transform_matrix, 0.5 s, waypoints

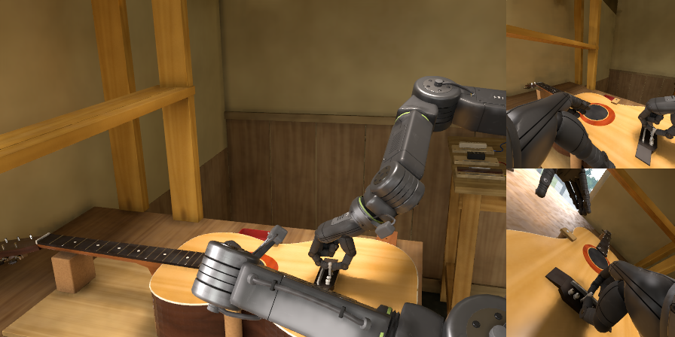R 521 118 1011, 9 0 -100, 99 8 9, 0, tips 15 29 90, 16 45 92, 6 37 56, -8 35 50, -18 34 45. L 597 270 1075, -25 -68 -68, -87 48 -16, 81, tips 13 10 103, 18 -89 104, 3 -90 105, -11 -90 102, -24 -88 86. Base. Camera 318 904 1479, 38 -87 -32, -92 -39 -4
right matrix: -0.080 0.993 0.091 0.521 0.997 0.080 0.000 0.118 -0.007 0.090 -0.996 1.011; gripper: 0.000; thumb: 0.015 0.029 0.090; index: 0.016 0.045 0.092; middle: 0.006 0.037 0.056; ring: -0.008 0.035 0.050; little: -0.018 0.034 0.045
left matrix: -0.432 -0.865 -0.253 0.597 -0.553 0.477 -0.683 0.270 0.712 -0.155 -0.685 1.075; gripper: 0.081; thumb: 0.013 0.010 0.103; index: 0.018 -0.089 0.104; middle: 0.003 -0.090 0.105; ring: -0.011 -0.090 0.102; little: -0.024 -0.088 0.086
base: 0.000 0.000 0.000

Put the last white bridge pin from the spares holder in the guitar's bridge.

right matrix: -0.077 0.993 0.088 0.520 0.997 0.077 0.007 0.119 0.000 0.089 -0.996 1.005; thumb: 0.016 0.032 0.089; index: 0.017 0.040 0.089; middle: 0.006 0.038 0.056; ring: -0.008 0.034 0.050; little: -0.017 0.033 0.046
left matrix: -0.432 -0.865 -0.253 0.597 -0.554 0.477 -0.683 0.270 0.712 -0.155 -0.685 1.075
